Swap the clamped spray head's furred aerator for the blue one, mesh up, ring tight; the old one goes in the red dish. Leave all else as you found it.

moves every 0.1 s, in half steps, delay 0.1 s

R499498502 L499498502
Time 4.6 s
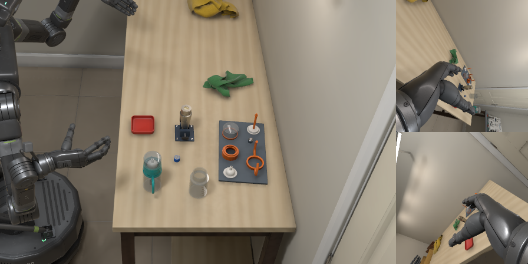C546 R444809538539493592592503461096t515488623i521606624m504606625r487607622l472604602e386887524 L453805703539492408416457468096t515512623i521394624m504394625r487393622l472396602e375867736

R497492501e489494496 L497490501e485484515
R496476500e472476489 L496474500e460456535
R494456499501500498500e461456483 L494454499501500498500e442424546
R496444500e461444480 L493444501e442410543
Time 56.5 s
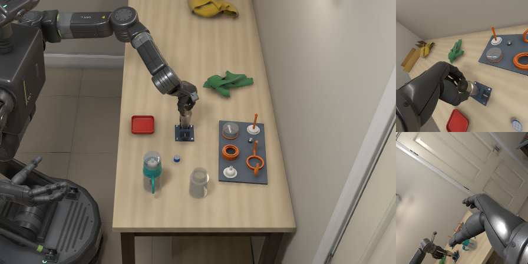C546 R426794488573493568568503427096t515488623i521606624m504606625r487607622l472604602e353869499 L517844606501600500441501420029t515476624i521430626m503433625r487437621l472435609e462792655

L501500503500542500500t500501500i500498500m500498500r500497500l500497500
L499500502500570500500t500501500i500497500m500497500r500497500l500497500e498488570
L498498503499586502500t500504500i500496500m500495500r500494500l500494500
L498500503499592502500i500498500r500491500l500491500
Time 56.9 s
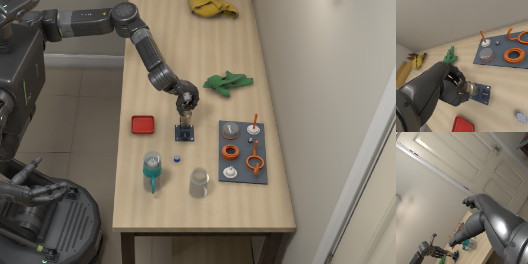C546 R426795488573493568568503427096t515488623i521606624m504606625r487607622l472604602e353870499 L518844606501600500418501443035t515478624i521427626m503430625r487434621l472431609e462791666

L499498502500592500500m501497500l500493500e487502584
L497500501500586500500t500495500i500505500m501503500r500504500l500504500
L497498501500562500500t500493500i500507500m500505500r500505500l500505500
L499500502500532500500i500507499m500505500r500505500l500505500
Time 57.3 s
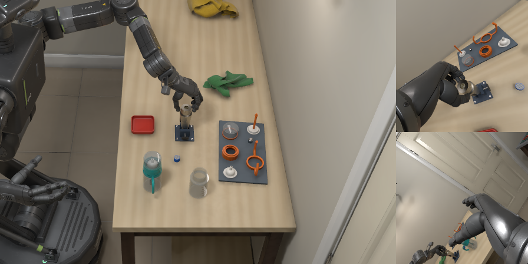C546 R426794488573493568568503427096t515488623i521606624m504606625r487607622l472604602e353869500 L518844606500600500400500499035t515478624i521429626m504428625r487430622l472428609e460792680

Lt500499500i500502499m500505500r500505500l500505500
L499500502498496499500m500505500r500505500l500505500
L499500502498486499500m500501500l500504500
L498498503500480500500t501489498i500506499m500501499
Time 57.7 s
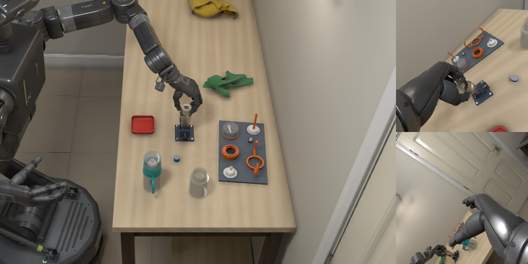C546 R426794488573493568568503427096t515488623i521606624m504606625r487607622l472604602e353869500 L518844606501600500400501506031t515477625i521430625m504433626r487436622l472434609e459792680

L499496502499470502500t502481495i499510498m500504498e505486471
L499494502499458502500t503476493i499513497m500507498
L501494503500446500500i499514496
L501492503501438498500m501508497r500501500l500501500
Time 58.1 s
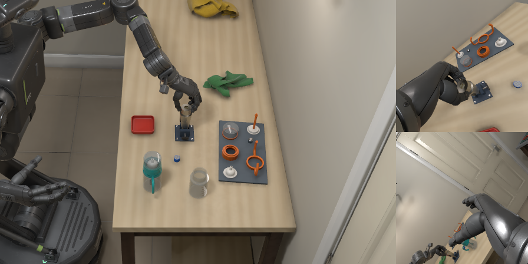C546 R426794488573493568568503427096t515488623i521606624m504606625r487607622l472604602e353869500 L517844606500600500401500483028t515474624i521431625m503432626r487437622l472435609e461790674

L501492503501432498500m501507497
L501492503500430500500
L500492504500432500500e503498433
L498492503500434500500e501500432
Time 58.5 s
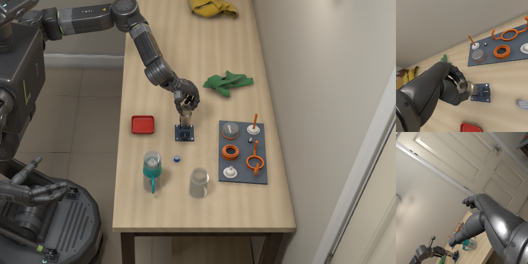C546 R426794488573493568568503427096t515488623i521606624m504606625r487607622l472604602e353869500 L517844606500600500419500441028t515475624i521431625m504433625r487438621l472436609e462791661

L498492503501448498500e500504447
L499494502500464500500e498506462
hold
L498492503500494500500
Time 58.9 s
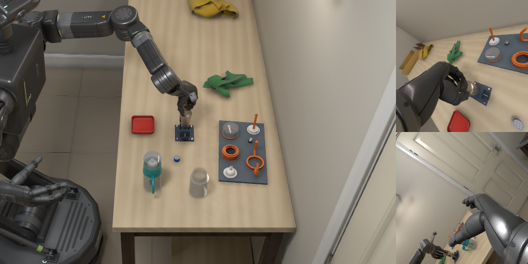C546 R426794488573493568568503427096t515488623i521606624m504606625r487607622l472604602e353869499 L517844606500600500442500419028t515475624i521431625m504433625r487438621l472436609e462792653

hold
hold
L500496504500502500500t502482495i499510498m500505498
L500500504500506500500t501494499i500503500m500502500
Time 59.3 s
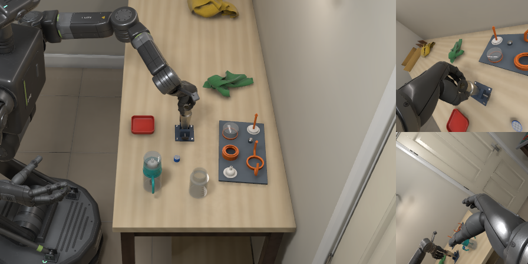C546 R426794488573493568568503427096t515488623i521606624m504606625r487607622l472604602e353869499 L517844606500600500442500418028t515475624i521431625m504433625r487438621l472436609e462792653

L498500503500510500500t500501500i500499500m500499500r500499500l500499500
L498500503500518500500t500501500i500499500r500498500l500498500
L499500502500542500500t500501500i500498500m500498500r500497500l500497500
L499500502500570500500t499501500i500498500m500497500r500497500l500497500e498490570
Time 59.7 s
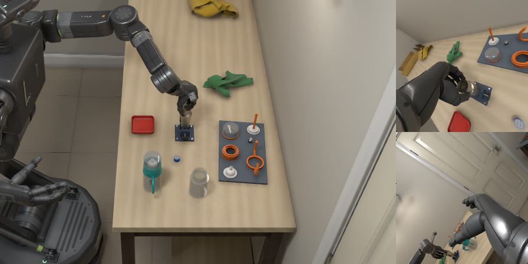C546 R426794488573493568568503427096t515488623i521606624m504606625r487607622l472604602e353869499 L518844606500600501431500427032t515478625i521429626m504431625r487436621l472434609e462792657

L498500503500588500500t499505500i500495500m500494500r500494500l500494500
L498500503499592502500i500497500r500491500l500490500e492494585
L499498502499590502500t500502500i500499500r500492500
L499498502498584499500t500494500i500504500m500504500r500504500l501505500
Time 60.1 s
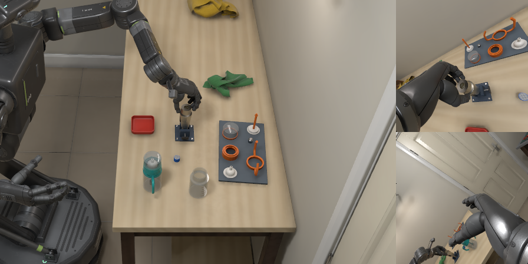C546 R426794488573493568568503427096t515488623i521606624m504606625r487607622l472604602e353869499 L518844607500600501402500479041t515482625i521426626m504426625r487427622l472424609e461790674

L497500501498562499500t500492500i500506500m500505500r500505500l501505500
L499498502498534499500t500493500i500506500m500505500r500505500
L500498500500508500500t500497500i500501500m500505500r500505500l500505500
L500498500500494500500t500499500m500505500r500505500
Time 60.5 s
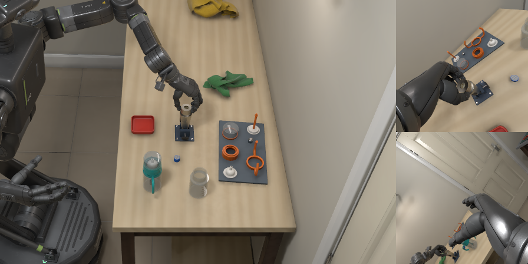C546 R426794488573493568568503427096t515488623i521606624m504606625r487607622l472604602e353869499 L517844606501600500400501508031t515476625i521429626m504432626r487433622l473431610e459792681

L499500502500486500500t500497499i500503499m500501499l500505500
L499498502500480500500t501488497i500508498m500502499e502490485
L499498502500470500500t502480494i499511497m501504498
L499494502500460500500t504474492i499514497m501506498
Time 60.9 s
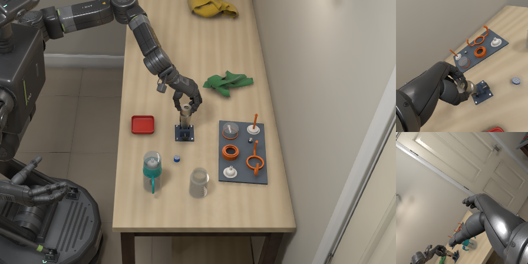C546 R426794488573493568568503427096t515488623i521606624m504606625r487607622l472604602e353869500 L517844606500600500400500495028t513475624i522430625m504432625r487437622l473435610e460791678

L501494503500448500500t504476493m500507498
L501492503498438499500t505477493i499515496
L501492503498432499500e508494436
L501492503500428500500e505494429
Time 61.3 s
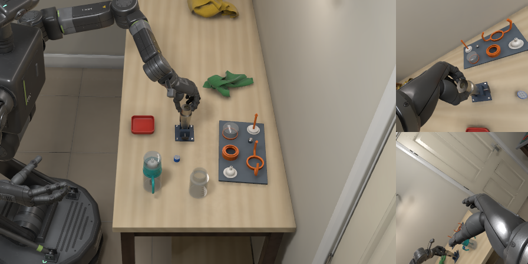C546 R426794488573493568568503427096t515488623i521606624m504606625r487607622l472604602e353869499 L517844606500600500410500457028t514474624i521431626m503433625r487437622l473435610e461791668

L501492503500430500500e504498427
L501492503500434500500e500502434
L501494503500448500500
L501494503500464500500
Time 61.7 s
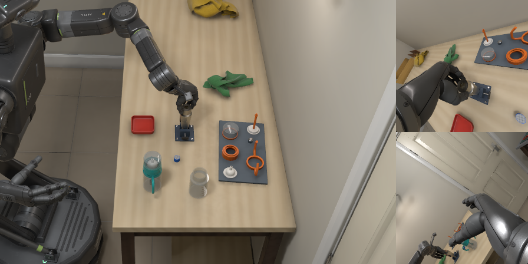C546 R426794488573493568568503427096t515488623i521606624m504606625r487607622l472604602e353869499 L517844606500600500436500423027t514474624i521431626m503433625r487437622l473435610e462791656

L501494503500482500500
hold
hold
L501496503500502500500t504481495i499511497m501504498
L501500503500506500500t501494499i500504500m500501500
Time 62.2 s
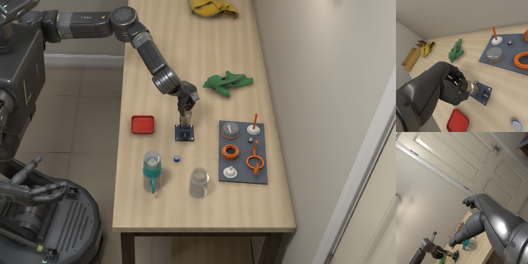C546 R426794488573493568568503427096t515488623i521606624m504606625r487607622l472604602e353869499 L517844606500600500442500418028t514474624i521431626m503433625r487437622l473435610e462792653

L500500504500510500500t500501500i500499500m500499500r500499500l500499500
L500500504498518499500t500501500i500499500m500499500r500498500l500498500
L501500503500542500500t500501500i500498500m500498500r500497500l500497500
L501500503500570500500t500501500i500498500m500497500r500497500l500497500
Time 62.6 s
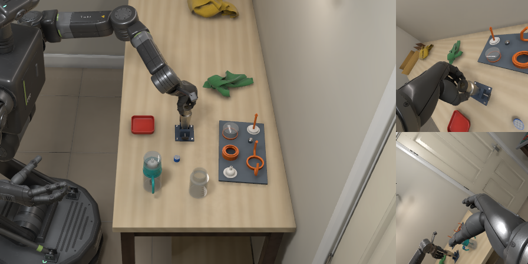C546 R426794488573493568568503427096t515488623i521606624m504606625r487607622l472604602e353869499 L517844606500600500435500424032t514477625i521429626m503432625r487436622l473434610e462792658

L499498502500586500500t500505500i500495500m500495500r500493500l500493500e494492584
L498498503500590500500i500497500m500495500r500491500l500490500
L498498503500590500500e487500584
L499500502500588500500t501494500i500505500m501504500r500504500l500504499
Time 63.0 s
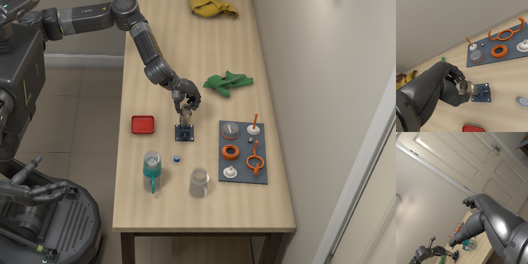C546 R426794488573493568568503427096t515488623i521606624m504606625r487607622l472604602e353869499 L518844606500600501404501471041t514481625i521425626m503426625r487427622l472425610e461791674

L499498502498562499500t501492500i500507500r500505500l500503499
L499500502499532502500t501492500i500507500m500505500r500505500l500504500
L499498502499508502500t500499500i500503500m500505500r500505500l500505500
L500498500500496500500i500502499m500505500r500505500
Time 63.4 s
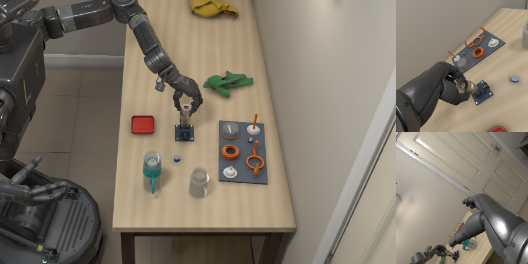C546 R426794488573493568568503427096t515488623i521606624m504606625r487607622l472604602e353869500 L517844607500600501400500508031t515476625i521430626m504431625r487432622l472428609e459792681

L499500502498486499500t500497499i500505499m500501500r500506500l500505500
L499498502498480499500t501487497i499509498m500502499l500505500
L499498502500470500500t502479494i499512497m500504498e504490477
L499494502500460500500t503474492i499515496m500507497
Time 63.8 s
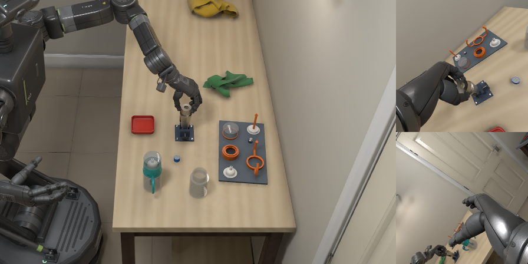C546 R426794488573493568568503427096t515488623i521606624m504606625r487607622l472604602e353869499 L517844606501600500400501498029t514476625i521431626m504432626r487438622l472436609e460792678

L499494502500446500500
L501492503500438500500i499516496
L501492503500432500500e507494433
L500496504500430500500e505492429
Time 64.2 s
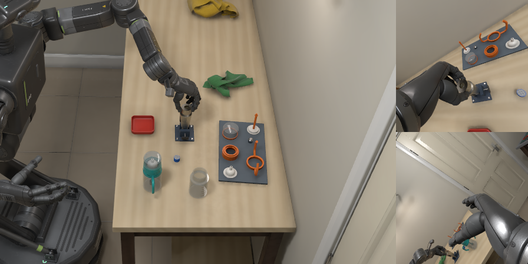C546 R426794488573493568568503427096t515488623i521606624m504606625r487607622l472604602e353869499 L518844606500600500408500462028t514474624i521431626m503432625r487439622l472437609e461790668

L499498502500432500500
L499498502500434500500
L499500502500450500500
L499500502500466500500
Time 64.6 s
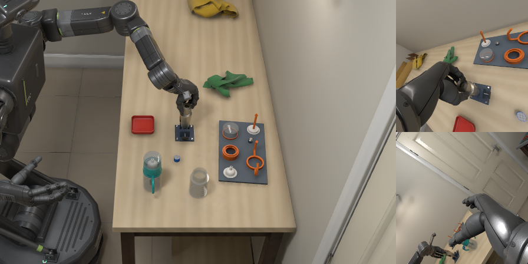C546 R426794488573493568568503427096t515488623i521606624m504606625r487607622l472604602e353869499 L518843606500600500430500428028t514474624i521431626m503432625r487439622l472437609e462790658

L498498503500482500500
hold
L499498502
hold
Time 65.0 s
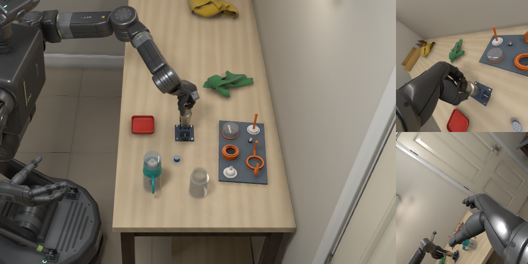C546 R426794488573493568568503427096t515488623i521606624m504606625r487607622l472604602e353869499 L517843606500600500443500418028t514474624i521431626m503432625r487439622l472437609e462792654

hold
hold
Ri501500500r500492501l500499501
Ri502500500m501500500r500462496l502480507 Lt504477493
Rm502500500r502438471l505448498
